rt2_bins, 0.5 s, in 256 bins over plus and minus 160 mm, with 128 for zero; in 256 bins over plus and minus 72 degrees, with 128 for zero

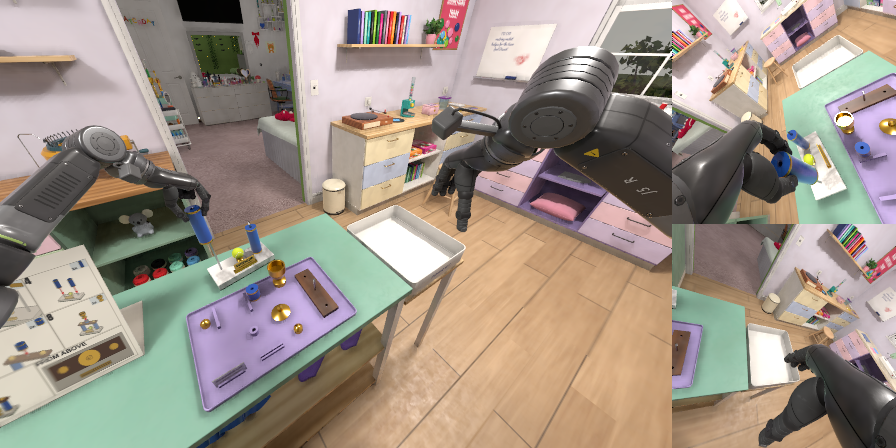R 458 -209 381, 0 0 -100, 100 0 0, 96, tips 15 -12 123, 21 106 124, 4 106 125, -13 107 122, -28 104 102. L 585 376 271, -1 -1 -100, -75 66 0, 26, tips 15 -25 124, 24 -65 125, 6 -67 125, -10 -43 56, -22 -42 51. Base. Head 0 37. Camera 87 2 620, 79 0 -61, 1 -100 0

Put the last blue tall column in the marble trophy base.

0 128 128 128 128 128 128 0 128 128 128 128 128 128 128 128 128 128 128 128 128 128 128 139 133 119 128 128 129 223 128 128 128 128 128 128 128 128 128 128 128 128 128 128 128 128 128 128 128 128
